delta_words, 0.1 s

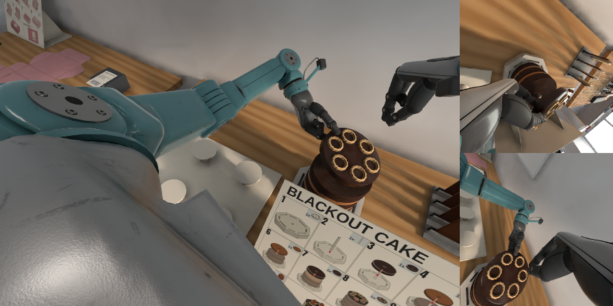R 295 287 308, 0 100 0, -5 0 100, 0, tips 14 41 124, 18 52 126, 7 43 68. L 257 410 382, 47 -15 -87, -8 -99 13, 3, tips 16 -39 124, 15 -70 126, 6 -45 63. Base. Head 52 52. Camera 1484, 0 79 61, 100 0 0

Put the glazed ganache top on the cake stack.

R right 0t500505498i500497499m500500501 L right 5 down 19 near 6 tipaway 0 close 3t500488496i502517496m500500500 B500500500
